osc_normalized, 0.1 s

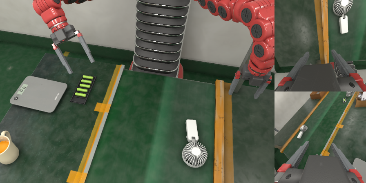R 681 -197 1029, 48 56 -67, 44 -82 -38, 80. L 616 402 946, -3 3 -100, 1 -100 -3, 80. Camera 1211 127 1652, -59 -13 -80, -21 98 0

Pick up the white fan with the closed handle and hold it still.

[-0.011, -0.011, -0.036, 0.113, 0.053, -0.021, -1.00, 0.062, -0.045, -0.056, 0.035, -0.017, 0.003, -1.00]
